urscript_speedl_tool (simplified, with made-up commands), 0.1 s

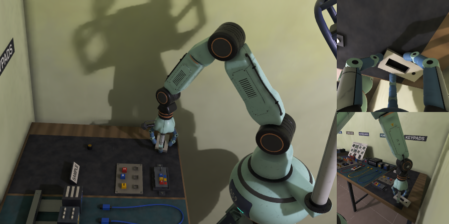R 82 1019 1292, 0 100 0, 10 0 99, 54, tips 0 -32 146, 31 17 146, -32 18 146. Base. Camera 1883, 6 55 83, 99 -11 0

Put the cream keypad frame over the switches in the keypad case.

speedl(in_tool([0.000, -0.001, -0.039, 0.00, 0.00, 0.00]), a=5)
rq_move(185)
set_thumb([0.000, 0.000, 0.000])
set_index([0.000, 0.000, 0.000])
set_middle([0.000, 0.000, 0.000])
set_base([0.000, 0.000, 0.00])
